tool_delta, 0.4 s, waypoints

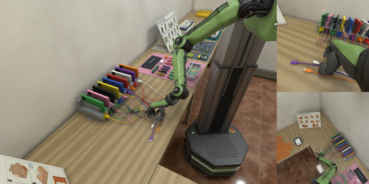R 70 760 684, -20 90 -38, -89 0 45, 13, tips 17 27 107, 17 66 108, 6 44 74, -10 40 66. Base. Camera 789, -2 63 78, 100 2 0

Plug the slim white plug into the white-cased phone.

R509502526499495502501t500500500i499500500m499500500r500500500 B500500500
